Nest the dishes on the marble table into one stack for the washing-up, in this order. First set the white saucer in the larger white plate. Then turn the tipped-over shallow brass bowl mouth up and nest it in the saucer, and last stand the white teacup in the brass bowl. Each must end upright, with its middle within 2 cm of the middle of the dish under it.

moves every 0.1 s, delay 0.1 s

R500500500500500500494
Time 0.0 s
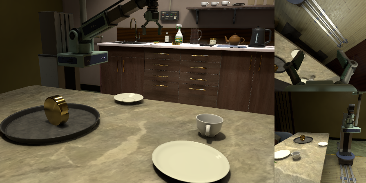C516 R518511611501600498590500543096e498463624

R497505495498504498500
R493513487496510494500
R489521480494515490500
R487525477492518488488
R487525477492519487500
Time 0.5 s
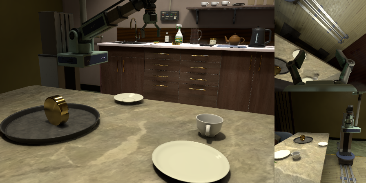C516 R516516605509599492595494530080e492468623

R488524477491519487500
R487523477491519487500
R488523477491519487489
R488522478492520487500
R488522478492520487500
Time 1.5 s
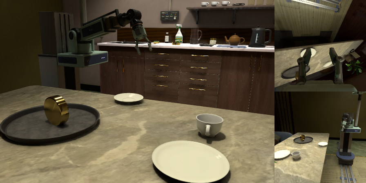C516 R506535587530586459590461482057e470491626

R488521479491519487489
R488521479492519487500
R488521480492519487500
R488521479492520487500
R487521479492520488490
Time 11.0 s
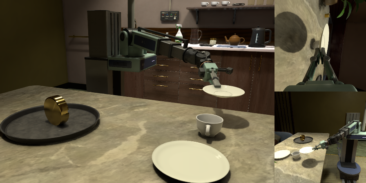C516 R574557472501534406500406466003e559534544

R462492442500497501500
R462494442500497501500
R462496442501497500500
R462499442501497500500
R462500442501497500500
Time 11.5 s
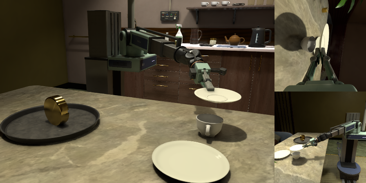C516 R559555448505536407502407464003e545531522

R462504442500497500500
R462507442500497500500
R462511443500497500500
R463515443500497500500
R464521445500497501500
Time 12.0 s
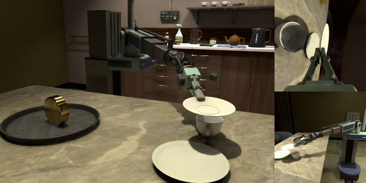C516 R544558424509537408503407463003e531534499

R465527446501497501500
R466532449
R469534453501498500500
R478525467
R488515483
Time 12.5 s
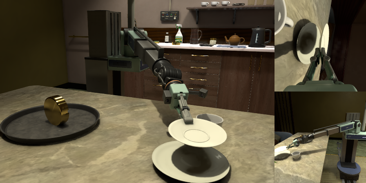C516 R531569403513539409505408462003e519544478

hold
R499500500499500500500
hold
hold
hold
R500511503503500500500
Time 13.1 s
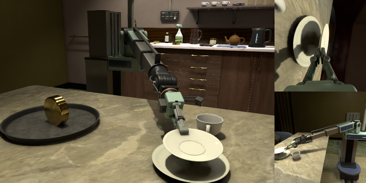C516 R529572400513539409505408462003e518546477

R500521505507500501500
R500525505507500501500
R500521503
R500515502
R500512501
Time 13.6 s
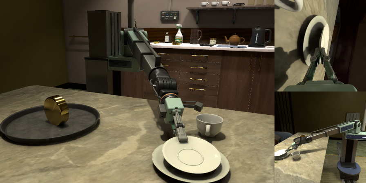C516 R529580402513545412506411455003e518549476

hold
hold
hold
hold
R500501499501500500512
hold
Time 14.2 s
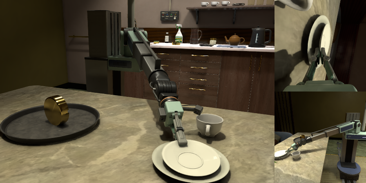C516 R529582402513545411506411456003e518551476

hold
hold
hold
hold
R498494511
R496487522
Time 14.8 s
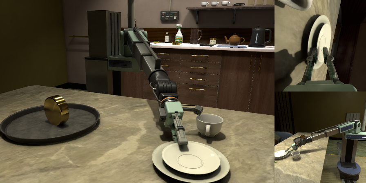C516 R529582402513545412506411455018e518551476

R490475534500500501500
R482467539500500503500
R467470540500500507500
R452478539500500511500
R441487537500500514500
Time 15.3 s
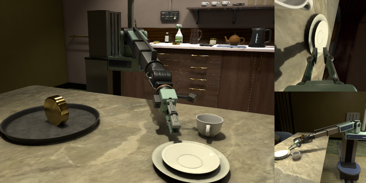C516 R522572415511546412510411455018e511541491

R437492537500501515507
R436494537500501515500
R436494537500501515500
R435494536500501515500
R435494536500501515500
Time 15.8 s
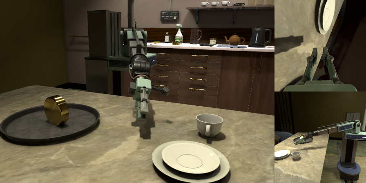C516 R496568430501547412528415455018e493538506

R436494536500501516500
R436494536500501516518
R435494537500501516500
R435494537500501515500
R435494537499502515500
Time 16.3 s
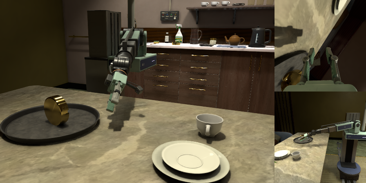C516 R470566445490545411546423455036e476536521

R436494536499502515500
R436494536500501515500
R439494534500501515500
R455496525
R475498514500501506500
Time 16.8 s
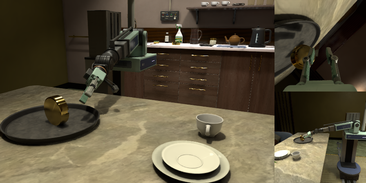C516 R444563459479541411560434455036e460536534

hold
hold
hold
hold
R491504487500501500500
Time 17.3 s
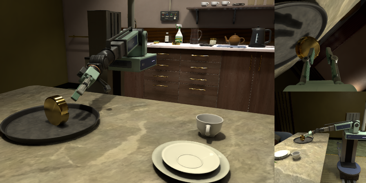C516 R440563461477541411562436455036e459536535

R482508475500502500500
R478510468
R481509470
R486507475
R489506479
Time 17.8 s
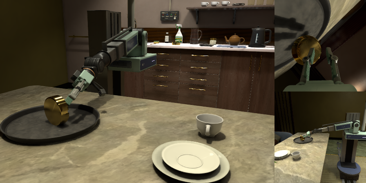C516 R434566452476541412561436454036e453539525

R492505484
R494503489
hold
hold
hold
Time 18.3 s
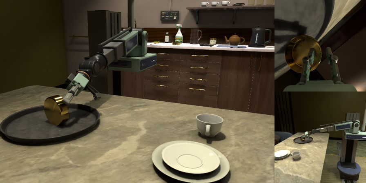C516 R431567446476541412561436454036e451540520

R500500500500500500464
hold
hold
hold
hold
hold
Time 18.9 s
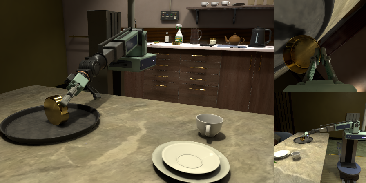C516 R431567446476540412561436454005e451540520

hold
hold
R501494499501501498500
R502486497501502496500
R505478493502505491500
R507473489503508487500
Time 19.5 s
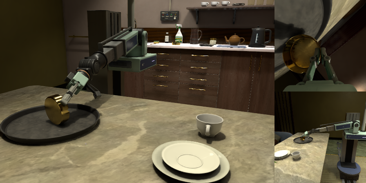C516 R431564445476543413558434452005e452536519

R509473486504510484500
R509474485504511484500
R506481490503508489500
hold
hold
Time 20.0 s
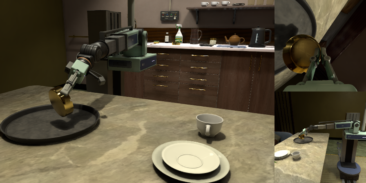C516 R434555440474552418538428442005e455524511

R500498500
R500499500500500500500
hold
R507499495501502497500
R519500485503506491500
R531500475504510486500
R537500470505512482500
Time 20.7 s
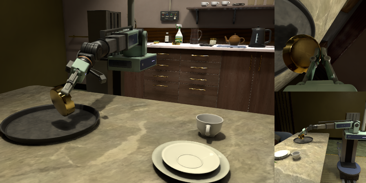C516 R437555438475555420531427440005e458522506

R539500468505512481500
R539500469506512480500
R540502469506512481500
R541502469506512481500
R541503469506512481500
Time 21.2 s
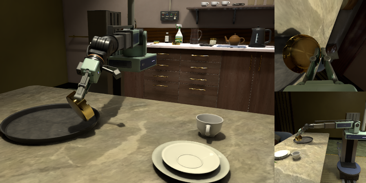C516 R453556425478567429500428431005e470517488

R541503469506512480500
R541504469506512480500
R542504469506512480500
R543505469505512480500
R543506469505513480500
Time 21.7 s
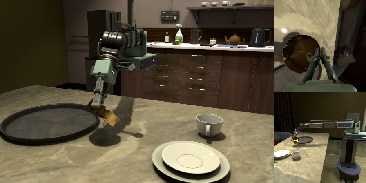C516 R470558412487578439469438428005e480514471

R543507469506513480500
R543507470506512480500
R544508469506512480500
R545508470506512480500
R546509469506512480500
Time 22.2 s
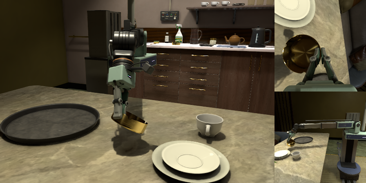C516 R488561400500584446441457432005e489514454

R546510469506512480500
R547511469506512480500
R547512469506512480500
R547513470506512480500
R548514470506512480500
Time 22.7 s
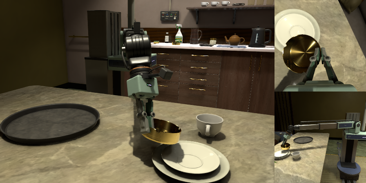C516 R507566387515587452421481442005e499517438

R541511475505511483500
R525506484
R511502493
R503499499
hold
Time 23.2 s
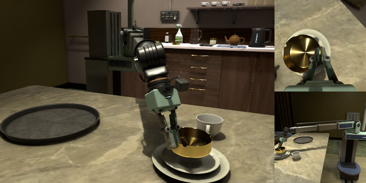C516 R520570379524586455413498451005e504521430

R500499501500500499500
hold
R500499501500500498500
hold
hold
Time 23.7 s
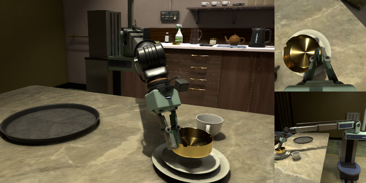C516 R520570380525585455413499451005e504521430

hold
R500509501
R500519501500499500500
R500523501
R500518500
R500511500
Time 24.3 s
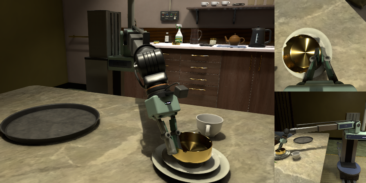C516 R520576380525585455413499450005e504527431

R499507501
R499505501
hold
hold
hold
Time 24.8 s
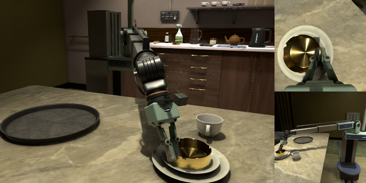C516 R520579380525585455414499450005e504528431

hold
R500501500500500500516
hold
hold
hold
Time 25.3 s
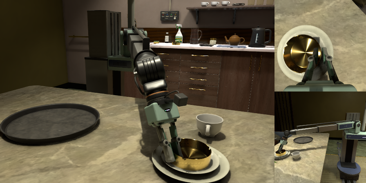C516 R520579380525586455413499450022e504529431

hold
hold
R500482502
R500466506500500500510
R507456516500502500500
R516460528500503499526
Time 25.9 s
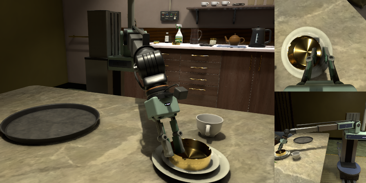C516 R520571381525585454413499450023e504521432

R528473539500504499500
R535483547499505499524
R538490552499506500500
R540493554499507500519
R541494554499507499500
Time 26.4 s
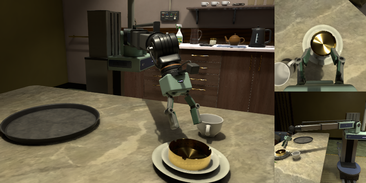C516 R533563400522585452410499457074e517515452

R541494554499507499522
R541496554499506499500
R541498554500506499500
R541501554500506499500
R539504551500506499500
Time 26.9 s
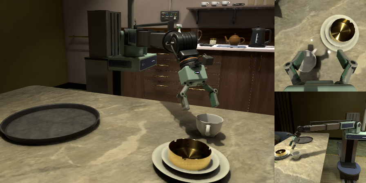C516 R550561422519584449406500465096e533514475

R528504537
hold
R505502507
R501501501500500500500
hold
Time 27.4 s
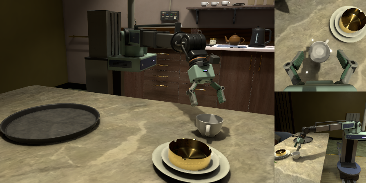C516 R557563432517584448405500469096e539515485

R500500500
R501507499
R504520496
R505530494
R505532493
R503529494
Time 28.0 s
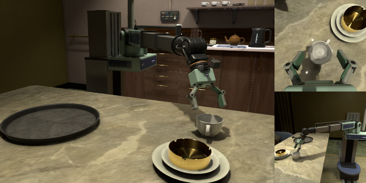C516 R558569430517584448405500469096e541521483

R502526495
R501521496
R501515497
R500509498
R500504499
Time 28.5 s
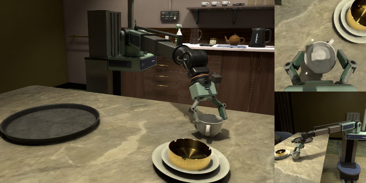C516 R558578429517584448405500469096e541529482

hold
R500500500500500501460
R500500500500500501460
R500500500500500500460
R500500500500500500460
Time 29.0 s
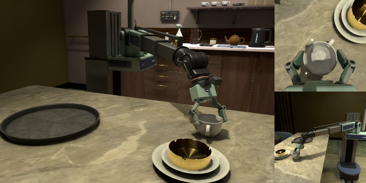C516 R558579428517584448405499469086e542529482

R500500500500500500490
R500500500500500500490
R500500500500500500490
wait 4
R500492499
R499483498
R496470493
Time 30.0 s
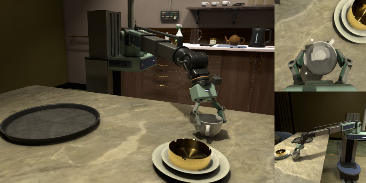C516 R558578428517584448405500469086e541527482

R492462488
R489455482
R488453479
R490465484
R494480490
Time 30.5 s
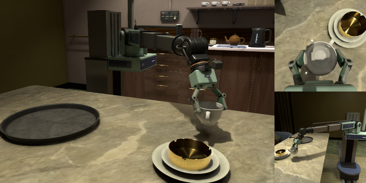C516 R555562423517584448405500469086e538513475

hold
hold
hold
hold
R490500484
R479501467
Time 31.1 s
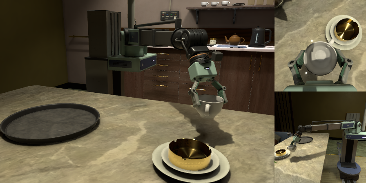C516 R554559421517584448405500469086e538511474

R470501452
R467502447
R466501447
R467501447
R466501447
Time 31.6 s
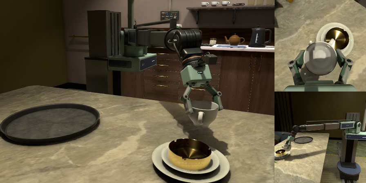C516 R542559402517584449405500469086e527512454

R468501450
R476500464
hold
hold
hold
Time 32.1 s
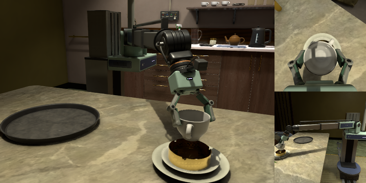C516 R533560386517584448405500469086e519512440

hold
hold
R500512500
R500523500500500499500
R501529500
R500526500
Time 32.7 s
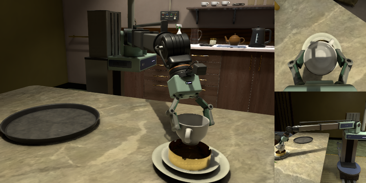C516 R533565386517584448405500469086e519517440

R500520501
R500517500
R500513500
R500510500
hold
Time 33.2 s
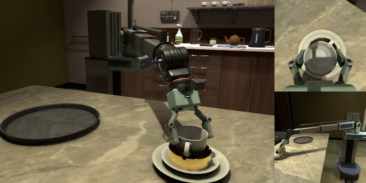C516 R533572386518584448405501469086e519524440

hold
hold
R500501500500500500510
hold
hold
hold
